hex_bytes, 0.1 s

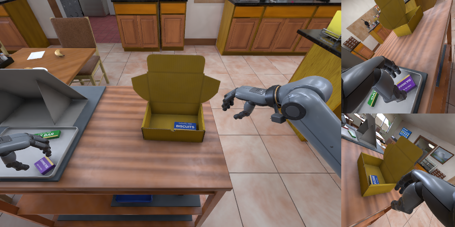R 221 389 400, -17 97 19, -62 -26 74, 29, tips 16 24 124, 26 70 124, 6 70 125, -15 70 121. L -455 477 259, 1 100 2, -60 2 -80, 49, tips 16 -15 123, 27 -80 125, 6 -79 124, -15 -79 121. Base. Head 0 45. Camera 1398, 0 71 71, 100 0 0

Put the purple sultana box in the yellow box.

800800800800800800B1E8008008008008008008008008008008008008127FD8658008008008EC800800800800800800800815801800800800800800800800800
